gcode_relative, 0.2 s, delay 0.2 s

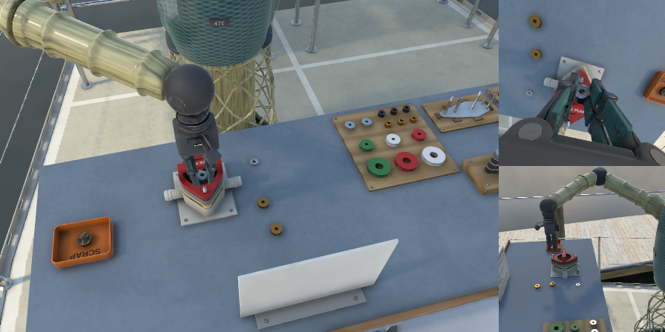R 755 -69 176, 0 -1 -100, 13 -99 1, 19. Base. Camera 1305 -17 879, -62 6 -78, 10 100 0

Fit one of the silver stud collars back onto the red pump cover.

G91 G1 X-0.5 Y-0.3 Z-0.8 A0.0 B0.0 C0.0 S0.3
